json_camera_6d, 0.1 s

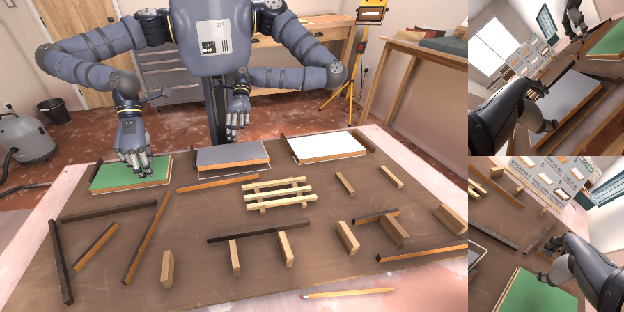R -239 28 593, 7 78 63, 14 62 -78, 38, tips 15 20 125, 24 74 126, 6 74 125, -10 40 66, -21 39 59. L 0 -74 736, 0 96 29, 18 -29 94, 60, tips 15 -9 125, 24 -84 126, 7 -84 126, -10 -40 66, -21 -39 60. Base. Camera 482, -6 -78 -63
{"right": {"position": [-0.239, 0.028, 0.593], "rotation": [0.988, -0.140, 0.068, 0.141, 0.616, -0.775], "gripper": 0.038, "thumb": [0.015, 0.020, 0.125], "index": [0.024, 0.074, 0.126], "middle": [0.006, 0.074, 0.125], "ring": [-0.010, 0.040, 0.066], "little": [-0.021, 0.039, 0.059]}, "left": {"position": [0.000, -0.074, 0.736], "rotation": [-0.984, -0.051, 0.168, 0.175, -0.286, 0.942], "gripper": 0.060, "thumb": [0.015, -0.009, 0.125], "index": [0.024, -0.084, 0.126], "middle": [0.007, -0.084, 0.126], "ring": [-0.010, -0.040, 0.066], "little": [-0.021, -0.039, 0.060]}, "base": [0.000, 0.000, 0.000]}

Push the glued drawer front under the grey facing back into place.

{"right": {"position": [-0.238, 0.028, 0.593], "rotation": [0.988, -0.141, 0.068, 0.141, 0.615, -0.776], "gripper": 0.038, "thumb": [0.015, 0.020, 0.125], "index": [0.024, 0.074, 0.126], "middle": [0.006, 0.074, 0.125], "ring": [-0.010, 0.040, 0.066], "little": [-0.022, 0.039, 0.059]}, "left": {"position": [-0.023, -0.064, 0.739], "rotation": [-0.973, -0.091, 0.212, 0.227, -0.204, 0.952], "gripper": 0.060, "thumb": [0.015, -0.010, 0.125], "index": [0.024, -0.085, 0.126], "middle": [0.007, -0.084, 0.126], "ring": [-0.010, -0.040, 0.066], "little": [-0.021, -0.040, 0.059]}, "base": [0.000, 0.000, 0.000]}
